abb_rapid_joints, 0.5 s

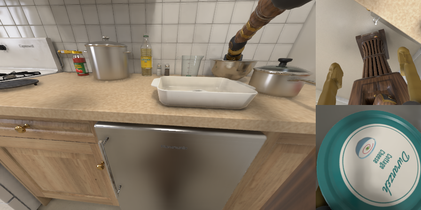R joints 117 56 -17 38 -30 -28 -146, 408 -878 51, 20 -63 -75, -95 -31 0, 89. L joints 152 -8 43 75 -14 -79 44, 429 -29 280, 0 1 -100, 0 -100 -1, 100. Torso joints 389. Head -40 26. Camera 159 -60 159, 68 -58 -45, -64 -76 1
T_ROB_R: MoveAbsJ [117.3,56.3,-16.7,38.4,-30.0,-28.2,-145.9], vmax, fine, tool0;
T_ROB_R: g_MoveTo 89.0;
T_ROB_L: MoveAbsJ [152.3,-8.2,42.6,75.0,-14.0,-78.7,44.3], vmax, fine, tool0;
T_ROB_L: g_MoveTo 100.0;
Set_torso [389.3];
Set_head [-40.1,25.7];

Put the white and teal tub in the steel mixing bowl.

T_ROB_R: MoveAbsJ [117.1,56.4,-16.8,38.8,-30.1,-27.7,-145.7], vmax, fine, tool0;
T_ROB_R: g_MoveTo 69.8;
T_ROB_L: MoveAbsJ [152.3,-8.1,42.6,75.1,-14.0,-78.7,44.3], vmax, fine, tool0;
Set_head [-40.2,25.7];
